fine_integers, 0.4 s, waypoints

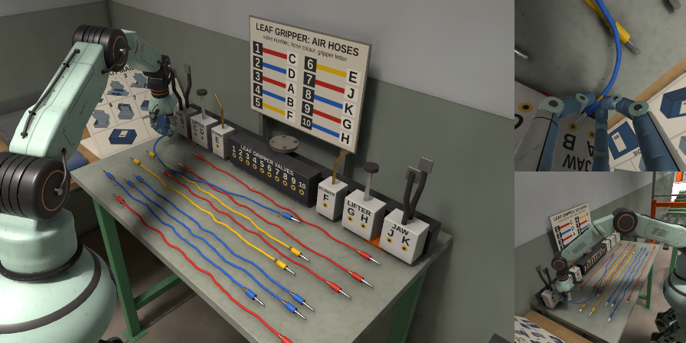R 531 392 55, 6 8 -99, -14 99 8, 6, tips 0 -17 146, 5 5 144, -7 6 143. Base. Camera -171 -789 752, 59 60 -54, 71 -70 0
53138,39179,5480,-2113,30615,1233,579,0,-1654,14575,474,540,14395,-670,595,14285,0,0,0

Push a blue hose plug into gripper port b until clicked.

53564,39042,5680,-2377,30856,1765,0,0,-227,13859,-840,-471,13383,345,-209,13569,-19,-17,0
